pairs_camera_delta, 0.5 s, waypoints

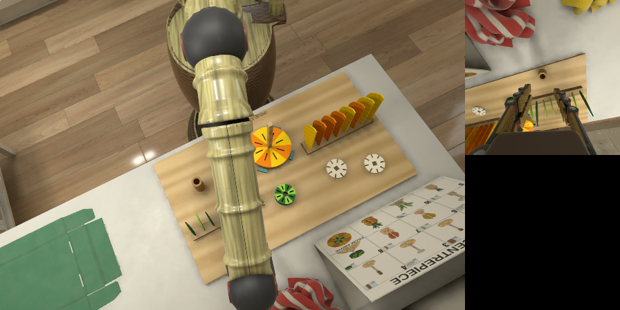R 39 234 869, 2 4 100, -98 21 1, 52. Camera 1028, -8 -33 -94

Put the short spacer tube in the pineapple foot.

position x=+4 y=+19 z=+54
